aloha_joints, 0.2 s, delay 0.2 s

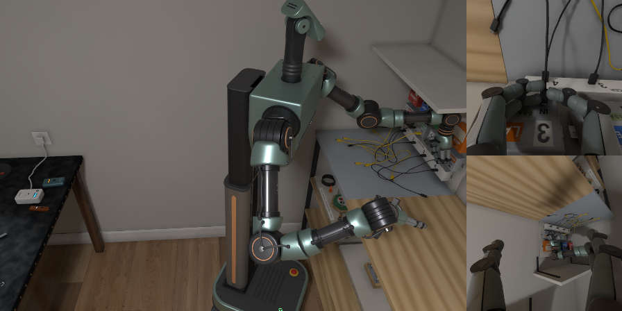R joints 11 41 122 86 -80 -127, 475 -178 286, 30 76 -57, -93 36 0, 126, tips 0 -75 146, 12 74 147, -12 74 147. L joints 47 20 52 12 -93 -75, 644 433 111, 11 6 -99, -46 89 0, 4, tips 0 12 129, 12 -7 130, -12 -11 131. Torso joints 799. Base. Camera 324 -1096 1096, -32 73 -60, 91 40 0
[0.819, 0.346, 0.910, 0.203, -1.632, -1.308, 0.03, 0.000, 0.012, 0.129, 0.012, -0.007, 0.130, -0.012, -0.011, 0.131, 0.187, 0.708, 2.122, 1.493, -1.400, -2.215, 1.00, 0.000, -0.075, 0.146, 0.012, 0.074, 0.147, -0.012, 0.074, 0.147, 0.799, 0.000, 0.000, 0.000]

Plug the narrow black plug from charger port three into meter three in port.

[0.848, 0.344, 0.865, 0.194, -1.612, -1.318, 0.00, 0.000, -0.007, 0.115, 0.012, 0.008, 0.120, -0.012, 0.007, 0.120, 0.192, 0.698, 2.118, 1.487, -1.409, -2.215, 1.00, 0.000, -0.075, 0.146, 0.012, 0.074, 0.147, -0.012, 0.074, 0.147, 0.799, 0.000, 0.000, 0.000]
